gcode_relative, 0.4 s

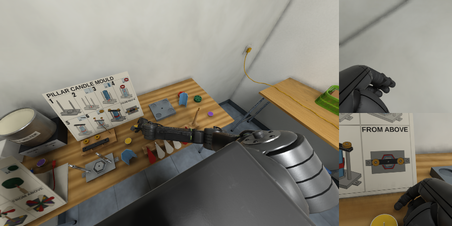R 526 -17 27, 30 53 -79, 87 -50 -1, 36, tips 13 6 105, 13 72 105, 5 37 62, -8 34 56, -18 33 50. L 511 327 523, 91 -37 17, -39 -91 11, 81, tips 13 10 103, 18 -89 104, 3 -89 105, -11 -90 102, -24 -88 86. Base. Head -27 54. Camera 118 -33 654, 53 -27 -81, -46 -89 0

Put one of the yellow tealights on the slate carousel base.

T1 G91 G1 X1.9 Y4.4 Z-6.4 A0.0 B-0.1 C-0.2 S25.7
T1 M100 (thumb) 0.1 7.0 -0.7
T1 M100 (index) 0.0 -7.1 0.0
T2 G91 G1 X0.2 Y0.3 Z-0.1
